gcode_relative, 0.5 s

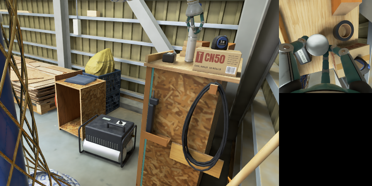R 734 -575 1208, 33 -20 -92, -58 -81 -3, 34, tips 0 -57 147, 5 7 147, -9 6 148. Camera -381 -831 1201, 83 44 -34, 49 -87 8

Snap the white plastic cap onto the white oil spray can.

G91 G1 X0.0 Y-0.3 Z0.9 A0.0 B0.0 C0.0 S19.9
M100 (thumb) 0.0 -18.2 3.2
M100 (index) 10.2 6.8 5.6
M100 (middle) 2.2 9.8 1.5
